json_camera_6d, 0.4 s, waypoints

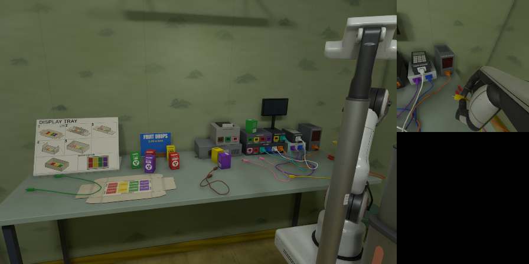R 812 72 1395, -36 80 47, 56 -21 80, 0, tips 25 53 153, 26 80 157, 9 64 89, -14 61 79, -31 59 72. Base. Camera 1391, 1 -96 -27
{"arm": {"position": [0.812, 0.072, 1.395], "rotation": [-0.744, -0.555, 0.373, 0.561, -0.215, 0.799], "gripper": 0.000, "thumb": [0.025, 0.053, 0.153], "index": [0.026, 0.080, 0.157], "middle": [0.009, 0.064, 0.089], "ring": [-0.014, 0.061, 0.079], "little": [-0.031, 0.059, 0.072]}, "base": [0.000, 0.000, 0.000]}

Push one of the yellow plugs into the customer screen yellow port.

{"arm": {"position": [0.783, 0.040, 1.425], "rotation": [-0.579, -0.600, 0.551, 0.766, -0.170, 0.620], "gripper": 0.000, "thumb": [0.028, 0.074, 0.142], "index": [0.031, 0.056, 0.141], "middle": [0.009, 0.064, 0.089], "ring": [-0.015, 0.062, 0.078], "little": [-0.031, 0.059, 0.072]}, "base": [0.000, 0.000, 0.000]}
